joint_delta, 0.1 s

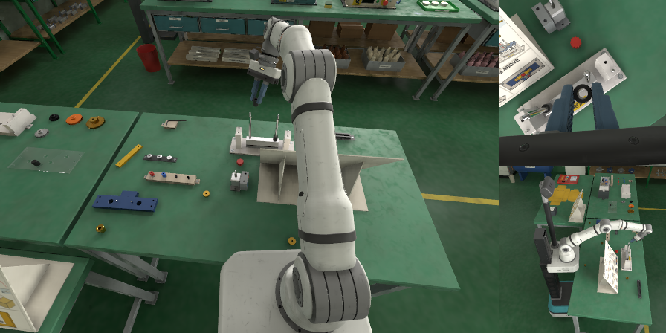R joints -3 55 51 18 96 40, 693 98 253, -37 29 -88, 62 78 0, 19. Torso joints 591. Base. Head -2 53. Camera -2 147 764, 60 -2 -80, -4 -100 0

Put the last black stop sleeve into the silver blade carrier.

R500510500497490493481 B500500500 E501500
